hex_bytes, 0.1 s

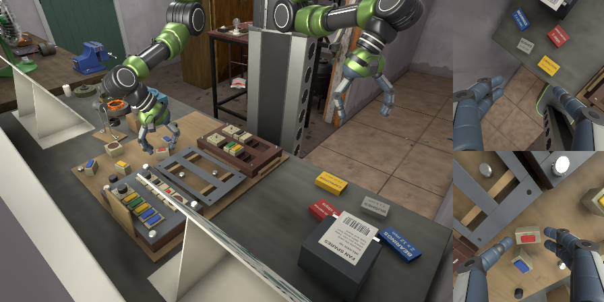R -222 504 725, 0 100 0, -98 0 -20, 50, tips 0 -34 145, 12 33 146, -12 33 146. L 336 342 630, 12 95 -29, -96 19 20, 80, tips 0 49 146, 12 -48 147, -12 -48 147. Base. Camera 558, -2 59 81, 100 3 0

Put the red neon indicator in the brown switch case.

801804815800800800AC68008008008008008008008008008008008008008008005E8800800800800800800800800800800800800
